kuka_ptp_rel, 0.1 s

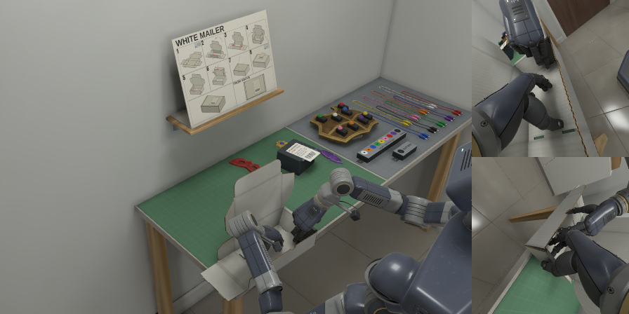R joints 14 56 -57 87 48 -83 -51, 532 -1 805, 45 -22 -87, -4 97 -26, 31, tips 20 35 125, 23 94 127, 5 67 127, -10 43 56, -22 42 51. L joints 35 53 -50 75 73 -89 -57, 533 151 779, 2 -1 -100, -20 98 -1, 78, tips 15 -1 124, 24 -94 125, 6 -94 125, -10 -40 66, -21 -39 60. Torso joints 440. Base. Camera -262 921 1952, 64 -51 -58, -62 -78 1

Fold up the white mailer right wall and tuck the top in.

R: PTP_REL {A1 0.27, A2 -0.24, A3 0.32, A4 0.10, A5 0.51, A6 0.40, A7 -0.56}
R: GRIP(0.0)
R: SET_thumb({thumb_x 3.1, thumb_y 12.8, thumb_z -10.0})
R: SET_index({index_x -1.0, index_y -8.6, index_z 0.1})
R: SET_middle({middle_x 0.1, middle_y -6.3, middle_z -5.2})
L: GRIP(63.0)
L: SET_middle({middle_x -0.3, middle_y 1.1, middle_z 0.1})
